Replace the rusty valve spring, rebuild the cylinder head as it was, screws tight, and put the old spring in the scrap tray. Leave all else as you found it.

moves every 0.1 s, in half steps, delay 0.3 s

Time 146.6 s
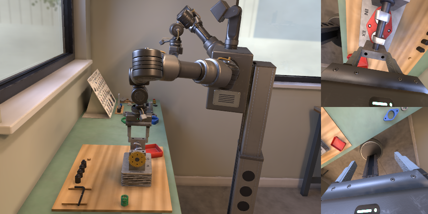C518 R520569650500600500522500598110e539495710 L479634534500600500400500496066e488539480

L484462501
L462454502
L424464503
L397492507e480490535
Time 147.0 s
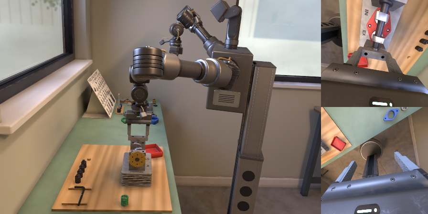C518 R520569650500600500522500598110e539495710 L479631534500600500400500496066e488537479

L395536505e471514540
L412576504e467540542
L432606502e467564540
L444614502e469570542
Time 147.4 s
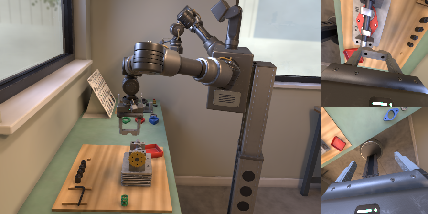C518 R520569650500600500522500598110e539495710 L467625534501600500400501496066e487533482

L454618501e473574540
L462612502e478572537
L474596500e486564529
L486576499e491550521
